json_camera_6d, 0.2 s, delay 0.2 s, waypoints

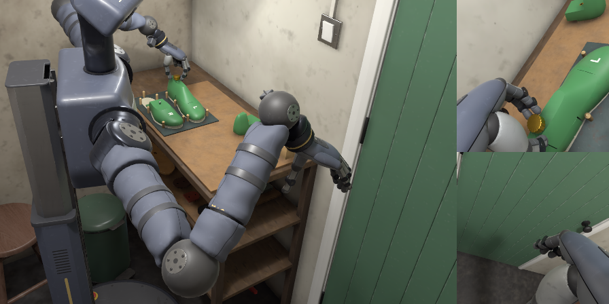R 177 67 981, -5 82 57, 96 -11 25, 96, tips 15 -12 123, 21 106 124, 4 106 125, -13 107 122, -28 104 102. L -205 -298 1840, -6 82 56, -100 -1 -9, 30, tips 15 -24 124, 24 -69 126, 6 -69 126, -10 -41 64, -22 -39 58. Base. Camera 925, 5 -82 -57
{"right": {"position": [0.177, 0.067, 0.981], "rotation": [-0.267, -0.559, 0.785, 0.962, -0.113, 0.248], "gripper": 0.096, "thumb": [0.015, -0.012, 0.123], "index": [0.021, 0.106, 0.124], "middle": [0.004, 0.106, 0.125], "ring": [-0.013, 0.107, 0.122], "little": [-0.028, 0.104, 0.102]}, "left": {"position": [-0.205, -0.298, 1.840], "rotation": [0.075, 0.566, -0.821, -0.995, -0.006, -0.095], "gripper": 0.030, "thumb": [0.015, -0.024, 0.124], "index": [0.024, -0.069, 0.126], "middle": [0.006, -0.069, 0.126], "ring": [-0.010, -0.041, 0.064], "little": [-0.022, -0.039, 0.058]}, "base": [0.000, 0.000, 0.000]}

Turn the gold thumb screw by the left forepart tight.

{"right": {"position": [0.177, 0.068, 0.981], "rotation": [-0.267, -0.559, 0.785, 0.962, -0.113, 0.247], "gripper": 0.096, "thumb": [0.015, -0.012, 0.123], "index": [0.021, 0.106, 0.124], "middle": [0.004, 0.106, 0.125], "ring": [-0.013, 0.107, 0.122], "little": [-0.028, 0.104, 0.102]}, "left": {"position": [-0.203, -0.299, 1.840], "rotation": [0.535, 0.503, -0.679, -0.843, 0.270, -0.465], "gripper": 0.030, "thumb": [0.016, -0.023, 0.124], "index": [0.025, -0.070, 0.126], "middle": [0.006, -0.068, 0.126], "ring": [-0.010, -0.040, 0.065], "little": [-0.022, -0.040, 0.058]}, "base": [0.000, 0.000, -0.001]}
